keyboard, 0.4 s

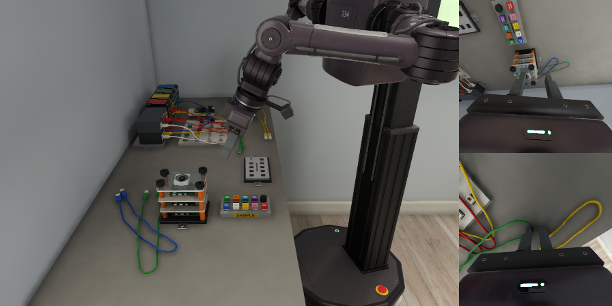R 86 623 1532, -21 98 7, 60 7 80, 16. L -13 392 761, -37 93 9, -26 -1 -96, 40. Base. Camera 640, -1 47 88, 100 3 0

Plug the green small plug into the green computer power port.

R> d3 r41 s20 k2 e4 l2 z11
